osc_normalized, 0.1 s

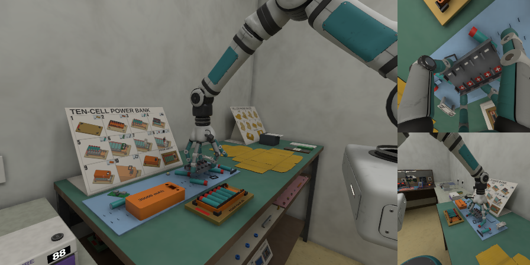R 604 -117 64, -4 -6 -100, 99 -13 -3, 77, tips 0 -46 147, 100 -32 139, 27 38 147, -27 38 146, -105 -35 136. Base. Camera 221 526 305, 53 -83 -16, -84 -54 3

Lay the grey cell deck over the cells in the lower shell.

[-0.101, 0.097, 0.004, 0.000, 0.000, 0.000, 0.22, 0.000, 0.000, 0.000, 0.000, 0.000, 0.000, 0.000, 0.000, 0.000, 0.000, 0.000, 0.000, 0.000, 0.000, 0.000, 0.000, 0.000, 0.000]
